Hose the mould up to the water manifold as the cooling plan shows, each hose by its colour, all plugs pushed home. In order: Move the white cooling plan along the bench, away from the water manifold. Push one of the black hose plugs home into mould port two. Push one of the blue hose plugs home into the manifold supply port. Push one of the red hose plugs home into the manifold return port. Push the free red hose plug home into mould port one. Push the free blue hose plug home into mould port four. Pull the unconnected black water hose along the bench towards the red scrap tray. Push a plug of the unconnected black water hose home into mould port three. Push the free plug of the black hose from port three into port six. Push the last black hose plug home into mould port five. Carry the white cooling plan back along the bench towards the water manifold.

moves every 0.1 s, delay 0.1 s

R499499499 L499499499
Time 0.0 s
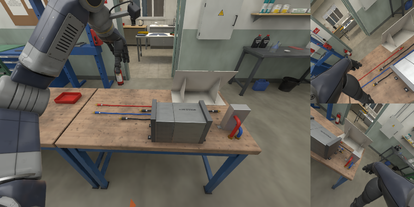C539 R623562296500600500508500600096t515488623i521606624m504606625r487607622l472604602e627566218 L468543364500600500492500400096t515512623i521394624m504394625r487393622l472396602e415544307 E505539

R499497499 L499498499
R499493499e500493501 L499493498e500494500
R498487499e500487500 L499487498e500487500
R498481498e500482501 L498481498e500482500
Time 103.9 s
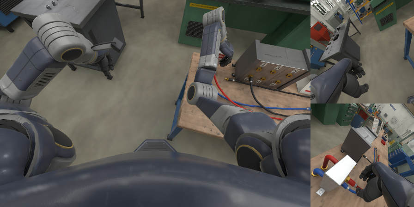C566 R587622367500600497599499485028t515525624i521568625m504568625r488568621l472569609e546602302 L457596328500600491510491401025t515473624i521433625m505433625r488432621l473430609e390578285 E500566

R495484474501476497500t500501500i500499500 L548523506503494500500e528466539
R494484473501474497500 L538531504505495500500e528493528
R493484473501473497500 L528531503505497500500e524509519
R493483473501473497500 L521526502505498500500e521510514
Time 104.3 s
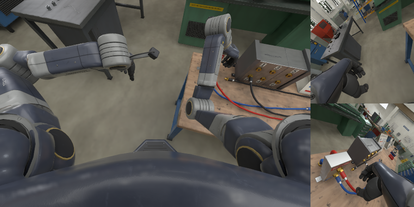C566 R585616358505600499598495517026t515527624i521567625m504568626r488568621l472570609e546613292 L475605331500600495518495402025t515473624i521433625m505433625r488432621l473430609e402563304 E500566

R494483472501473497500 L515518502504498500500
R494483472501473497500 L510511500
R494484472502473498500 L505506499
R494484472502473498500 L501502499501500500500
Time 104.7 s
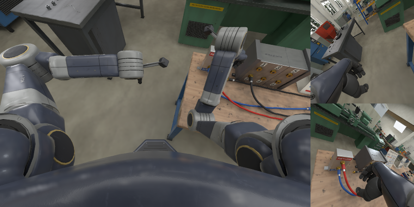C566 R582607345509599505580490559026t515527624i521567625m504568626r488568621l472570609e548620281 L482614332500600499520499402025t515473624i521433625m505433625r488432621l473430609e409566309 E500566

R495483472502473498500
R495483473503473499500
R495484473503473500500
R495485473502474500500
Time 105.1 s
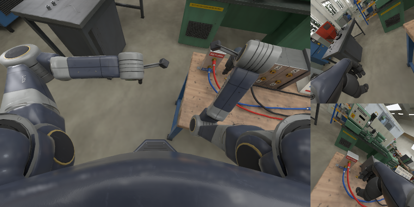C566 R579600334508599513549485586026t515527624i521567625m504568626r488568621l472570609e551623276 L482614332500600500520500402025t515473624i521433625m505433625r488432621l473430609e410567309 E500566

R496489480502481499500
R498493490501490499500
R500495495501494500500e498496505
R504489497503496498500e479489517
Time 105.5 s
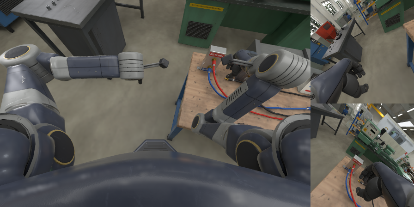C566 R578596328506598517528482594026t515527624i521567625m504568626r488568621l472570609e553622277 L482614332500600500520500402025t515473624i521433625m505433625r488432621l473430609e409567309 E500566

R503490496502496498500e455480528
R497499493499495501500e441473528
R496502493499495501500e445469525
R498499493500496500500e455465524
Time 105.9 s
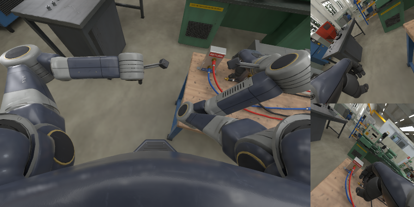C566 R578594326505598519520480596026t515527624i521567625m504568626r488568621l472570609e537615286 L482614332500600500520500402025t515473624i521433625m505433625r488432621l473430609e410567309 E500566

R498499492499495500500e460458524
R498497490499491500500e462442530
R498494488500489500500e468426534
R497494489501490500500e479432527
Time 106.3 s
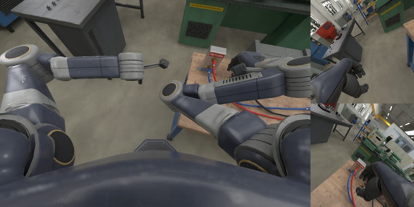C566 R577593323502598520510480597026t515527624i521567625m504568626r488568621l472570609e519596298 L482614332500600500520500402025t515473624i521433625m505433625r488432621l473430609e410567309 E500566

R498496492501492499500e490451516
R500497495e496474507
hold
hold
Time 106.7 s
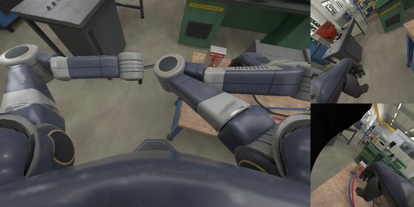C566 R576592320501598521501479598026t515527624i521567625m504568626r488568621l472570609e513573306 L482614332500600500520500402025t515473624i521433625m505433625r488432621l473430609e410567309 E500566

hold
hold
B498494498
B494483494
R503500498500500501500 B489470489
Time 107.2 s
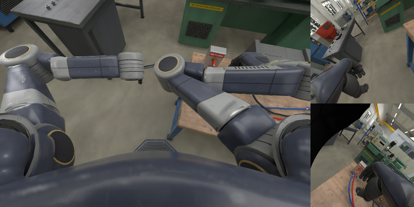C566 R576591320501598521501479598026t515527624i521567625m504568626r488568621l472570609e514573306 L483614332500600500520500402025t515473624i521433625m505433625r488432621l473430609e411567308 E500566

B485459485
B482450482
B479445480
B478443479
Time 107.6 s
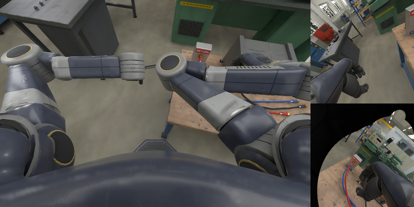C566 R577592320500598521501479598026t515527624i521567625m504568626r488568621l472570609e516573306 L483614332500600500520500402025t515473624i521433625m505433625r488432621l473430609e412567309 E500566

B479444480
B481448481
B483455483
L499500500 B486464487
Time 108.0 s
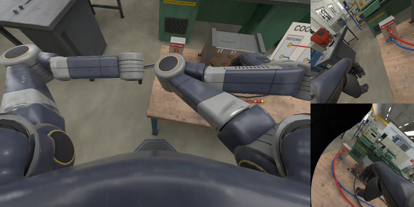C566 R576592320500598521501479598026t515527624i521567625m504568626r488568621l472570609e513573306 L482614332500600500520500402025t515473624i521433625m505433625r488432621l473430609e409567309 E500566

B491476491
B496489496
B500495498
B502492497
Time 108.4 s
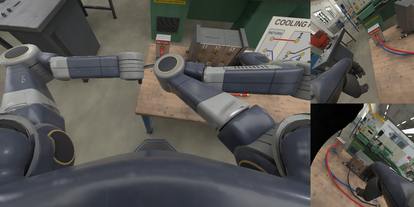C566 R575592321500598521501479598026t515527624i521567625m504568626r488568621l472570609e510573307 L481614333499600500520501402025t515473624i521433625m505433625r488432621l473430609e407567309 E500566

B503483495
B504474492
B504466489
B505460486
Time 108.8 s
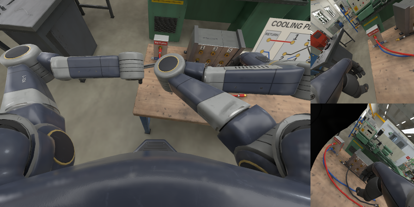C566 R577591320501598521501479598026t515527624i521567625m504568626r488568621l472570609e517573306 L484614332501600500520500402025t515473624i521433625m505433625r488432621l473430609e413567309 E500566

B506454485
B507448483
B508443481
B508440480
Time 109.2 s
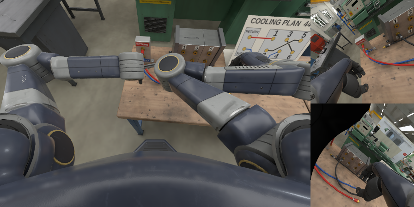C566 R576591320500598521501479598026t515527624i521567625m504568626r488568621l472570609e514573306 L483614332500600500520500402025t515473624i521433625m505433625r488432621l473430609e410567309 E500566

B508436479
B509433478
B509432477
B509432477
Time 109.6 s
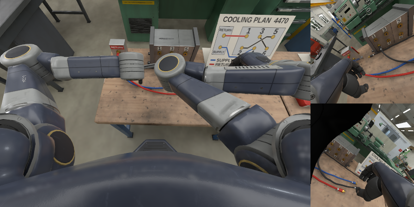C566 R576592320500598521501479598026t515527624i521567625m504568626r488568621l472570609e514573306 L483614332500600500520500402025t515473624i521433625m505433625r488432621l473430609e410567309 E500566

B509433478
B509434478
B508436479
B508439480
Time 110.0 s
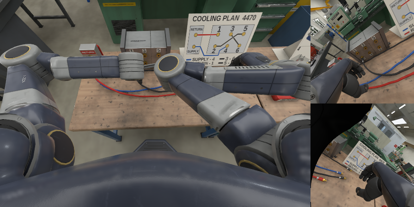C566 R576592320500598521501479598026t515527624i521567625m504568626r488568621l472570609e513573306 L483614332500600500520500402025t515473624i521433625m505433625r488432621l473430609e410567309 E500566

B507444481
R499499498 B507449483
B506455485
B505461487
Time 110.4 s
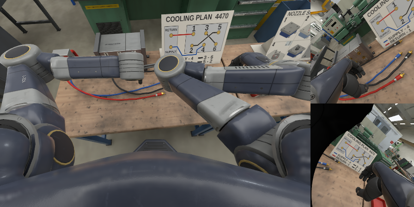C566 R576592320500598521501479598026t515527624i521567625m504568626r488568621l472570609e513573306 L482614332499600500520500402025t515473624i521433625m505433625r488432621l473430609e409567309 E500566

B504468489
B504475492
B503483495
B501491497
